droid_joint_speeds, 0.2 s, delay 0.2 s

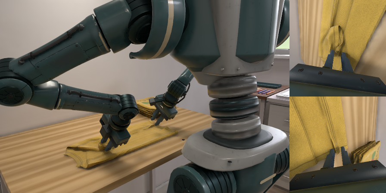R joints 80 23 -128 110 -160 62 22, 439 -72 831, 59 11 -80, 79 14 60, 21. L joints 47 57 -107 133 -5 -82 19, 320 219 838, 62 10 -78, -77 -14 -62, 23. Torso joints 464. Base. Camera -388 488 1186, 83 -51 -23, -53 -85 -2

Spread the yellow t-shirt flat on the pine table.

[0.23, 0.01, 0.05, 0.13, 0.59, -0.06, -0.26, 0.81, 0.14, 0.13, 0.12, 0.22, 0.52, 0.04, -0.16, 0.79, 0.000, 0.000, 0.000, 0.00]
